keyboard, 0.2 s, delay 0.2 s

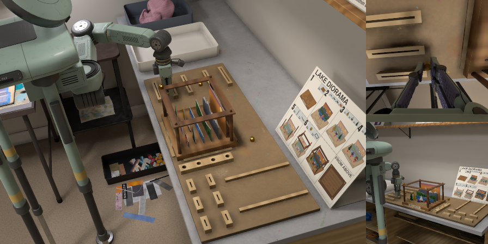R -160 1055 1519, 0 100 1, 17 1 -98, 16. Base. Camera 1126, -6 63 77, 100 9 0

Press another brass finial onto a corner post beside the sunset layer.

> d28 r33 s13 x16
